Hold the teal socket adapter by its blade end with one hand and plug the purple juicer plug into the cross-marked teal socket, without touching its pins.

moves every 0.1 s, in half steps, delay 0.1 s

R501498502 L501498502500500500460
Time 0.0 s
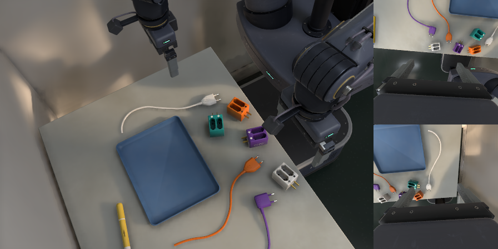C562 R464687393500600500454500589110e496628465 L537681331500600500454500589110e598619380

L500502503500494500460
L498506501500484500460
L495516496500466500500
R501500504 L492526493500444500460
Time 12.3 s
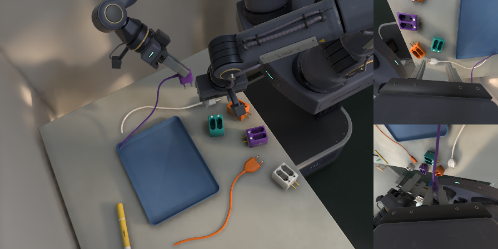C562 R476700391568571479481544588012e476642468 L496710374491599511403494475052e575621368

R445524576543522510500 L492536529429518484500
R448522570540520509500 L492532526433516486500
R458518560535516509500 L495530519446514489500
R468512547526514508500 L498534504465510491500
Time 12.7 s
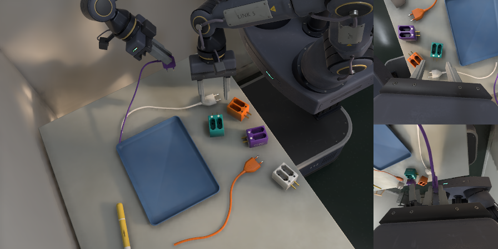C562 R464706407561579492494514599012e476640470 L494717380501593462400497490052e557622375

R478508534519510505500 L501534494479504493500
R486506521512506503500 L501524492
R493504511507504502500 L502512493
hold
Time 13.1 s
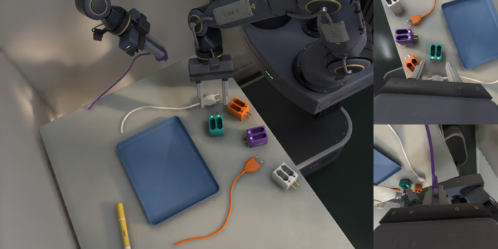C562 R459708413558582499501501600012e476640470 L494724379504587450400500493052e547624380

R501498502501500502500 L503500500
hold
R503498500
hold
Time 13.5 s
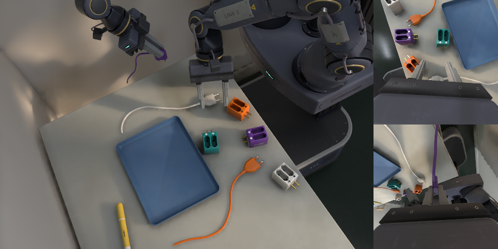C562 R459708414557582499501500600012e477640470 L494724379503587451400500493052e547624380

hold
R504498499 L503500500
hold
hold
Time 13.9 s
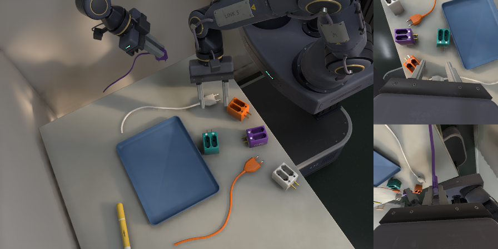C562 R459708413557582499501500600012e477640470 L494724379503587451400500493052e547624380

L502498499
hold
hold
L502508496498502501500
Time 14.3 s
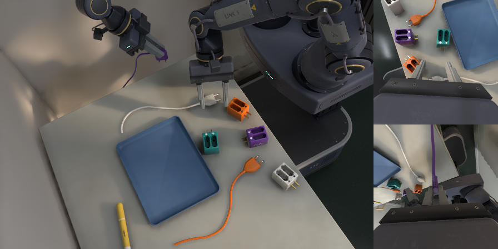C562 R459707413557582499501500600012e477640470 L494724378503587451400500493052e547624380

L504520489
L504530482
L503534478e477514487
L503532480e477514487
